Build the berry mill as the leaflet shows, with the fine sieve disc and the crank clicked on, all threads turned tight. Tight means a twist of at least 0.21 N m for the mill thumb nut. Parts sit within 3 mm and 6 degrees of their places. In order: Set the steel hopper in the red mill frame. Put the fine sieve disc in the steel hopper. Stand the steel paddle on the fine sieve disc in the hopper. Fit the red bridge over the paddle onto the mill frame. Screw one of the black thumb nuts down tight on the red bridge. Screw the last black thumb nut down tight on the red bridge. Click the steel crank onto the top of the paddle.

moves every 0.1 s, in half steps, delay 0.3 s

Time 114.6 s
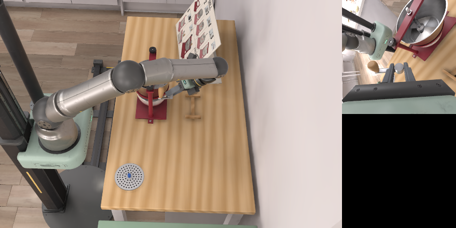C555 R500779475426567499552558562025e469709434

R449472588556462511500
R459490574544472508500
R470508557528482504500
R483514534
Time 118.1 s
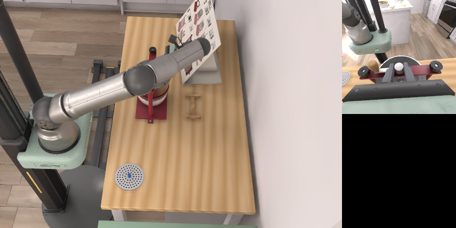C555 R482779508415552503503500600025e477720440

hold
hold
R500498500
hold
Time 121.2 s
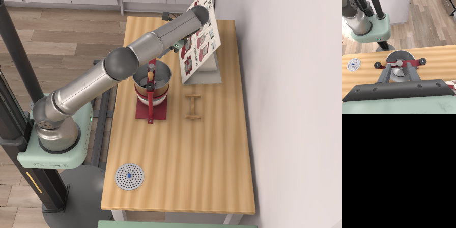C555 R490757508439579502504500600042e464702441

hold
hold
hold
hold
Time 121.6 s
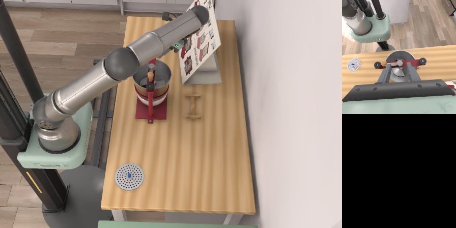C555 R490757508439579502504500600042e464702441

hold
hold
hold
hold
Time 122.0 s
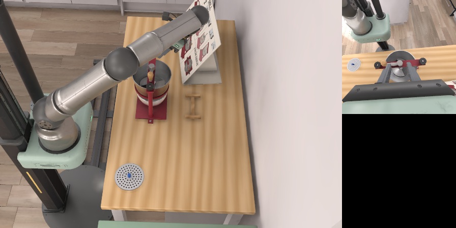C555 R490757508439579502504500600042e464702441

done
